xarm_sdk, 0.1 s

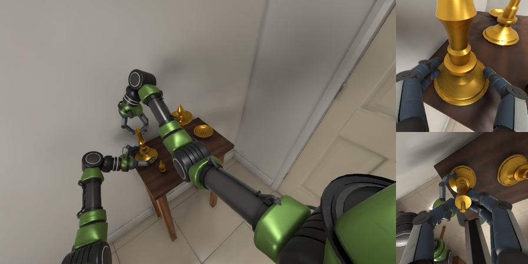R 726 25 985, 0 0 -100, -9 -100 0, 22, tips 0 -20 146, 12 20 147, -12 19 147. L 720 28 829, 59 -66 -46, -78 -62 -11, 79, tips 0 49 145, 12 -46 147, -12 -49 146. Base. Camera 112 -29 1478, 69 -26 -67, -36 -93 0
right.set_servo_cartesian([726.3, 25.5, 984.6, 179.8, 0.0, -4.9])
right.set_gripper_position(149)
right.move_thumb(0.0, -19.6, 146.0)
right.move_index(11.5, 19.7, 147.2)
right.move_middle(-11.5, 19.4, 147.2)
left.set_servo_cartesian([719.8, 27.7, 829.4, -166.3, -61.7, -63.6])
left.set_gripper_position(535)
left.move_thumb(0.0, 49.0, 145.5)
left.move_index(11.5, -46.1, 147.0)
left.move_middle(-11.5, -48.9, 146.3)
base.move(0.0, 0.0, 0.0)

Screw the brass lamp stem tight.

right.set_servo_cartesian([727.3, 25.2, 984.1, 179.8, 0.0, -24.6])
right.set_gripper_position(34)
right.move_thumb(0.0, 1.0, 135.5)
right.move_index(11.5, 3.1, 139.7)
right.move_middle(-11.5, 3.7, 139.8)
left.set_servo_cartesian([719.5, 27.7, 824.6, -166.6, -61.3, -63.3])
left.set_gripper_position(531)
left.move_thumb(0.0, 48.6, 145.9)
left.move_index(11.5, -46.5, 147.0)
left.move_middle(-11.5, -46.5, 146.5)
